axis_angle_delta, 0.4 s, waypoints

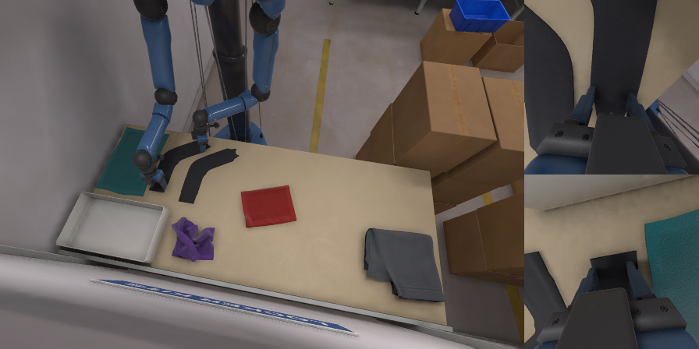R 585 -230 18, 14 -1 -99, 0 -100 1, 54. L 316 -87 16, 10 -18 -98, -87 -50 0, 58. Base. Camera 955 367 1186, -41 -7 -91, -18 98 0

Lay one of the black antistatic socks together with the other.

right position: 0.1 0.0 -0.4; rotation: 0.88 -0.47 0.02 0.5; gripper: 5.7
left position: 0.1 0.0 -0.3; rotation: 0.77 -0.59 -0.24 0.4; gripper: 6.0
base: 0.0 0.0 0.0
